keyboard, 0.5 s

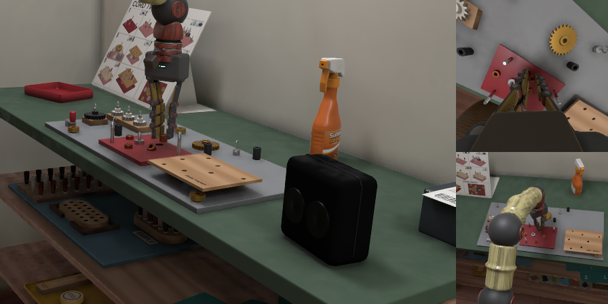R -123 372 1535, 0 100 -1, 94 0 -33, 16. Base. Camera 435, 2 26 97, 100 -7 0

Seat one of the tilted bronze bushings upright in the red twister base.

> a9 w5 x7
